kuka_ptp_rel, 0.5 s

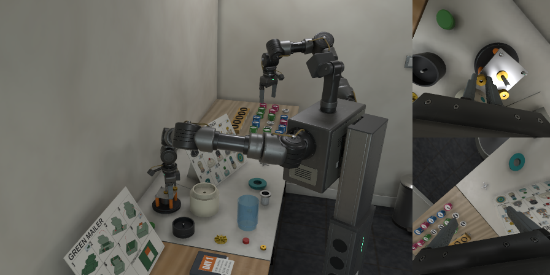R joints 140 33 -131 97 -76 39 144, 517 -326 382, 0 0 -100, 0 100 0, 110. L joints 101 37 -124 81 -63 12 4, 582 371 93, 0 0 -100, 76 -65 0, 20. Torso joints 746. Base. Camera -534 1479 1092, 58 -70 -42, -77 -63 0

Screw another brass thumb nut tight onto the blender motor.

R: PTP_REL {A1 0.09, A2 -0.12, A3 0.00, A4 -0.12, A5 -0.10, A6 0.14, A7 -0.08}
L: PTP_REL {A1 0.25, A2 -0.26, A3 -0.52, A4 -0.33, A5 0.18, A6 0.54, A7 -63.52}
L: GRIP(0.3)
SET_torso({t1 -1.1})
